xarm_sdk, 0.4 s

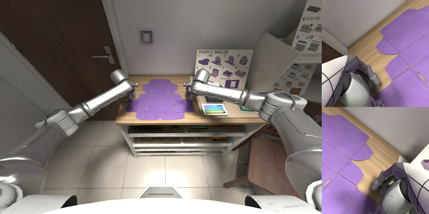R 741 -205 868, -15 0 -99, 99 0 -15, 48, tips 14 20 134, 25 83 135, 7 85 135, -11 84 131. L 737 213 868, -15 0 -99, -99 -1 15, 34, tips 15 -29 133, 25 -77 135, 6 -81 135, -11 -82 131. Base. Head 0 50. Camera 135 0 1471, 64 0 -77, 0 -100 0
right.set_servo_cartesian([740.7, -204.9, 867.8, -171.6, 0.0, 90.2])
right.set_gripper_position(392)
right.move_thumb(13.6, 19.8, 133.5)
right.move_index(24.8, 83.0, 135.4)
right.move_middle(6.7, 84.8, 134.8)
right.move_ring(-11.1, 84.3, 131.3)
left.set_servo_cartesian([736.7, 212.7, 867.8, 171.6, 0.2, -89.4])
left.set_gripper_position(276)
left.move_thumb(15.2, -29.2, 132.6)
left.move_index(24.5, -77.1, 134.7)
left.move_middle(6.2, -81.2, 134.6)
left.move_ring(-11.1, -82.3, 131.3)
base.move(0.0, 0.0, 0.0)
head.move(0.1, 49.9)

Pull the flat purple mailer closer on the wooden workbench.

right.set_servo_cartesian([743.1, -203.5, 840.2, -172.0, 0.0, 90.2])
right.set_gripper_position(340)
right.move_thumb(13.8, 20.5, 133.6)
right.move_index(24.8, 81.6, 135.3)
right.move_middle(6.7, 81.7, 134.9)
right.move_ring(-11.1, 82.0, 131.3)
left.set_servo_cartesian([739.0, 213.6, 840.2, 171.9, 0.2, -89.3])
left.set_gripper_position(370)
left.move_thumb(13.3, -20.1, 134.6)
left.move_index(24.5, -81.5, 135.6)
left.move_middle(6.2, -81.6, 135.5)
left.move_ring(-11.1, -81.7, 131.2)
base.move(-0.1, 0.1, 0.0)
head.move(0.3, 49.8)
